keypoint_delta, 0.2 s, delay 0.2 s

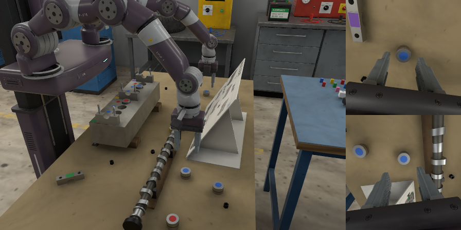R 45 507 696, 0 100 0, -97 0 24, 50. L 177 560 1325, 0 100 0, 97 0 -24, 50. Base. Camera 627, 0 49 87, 100 0 0

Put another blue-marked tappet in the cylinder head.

R498506501501500500501501500 L499496501500500499500500499
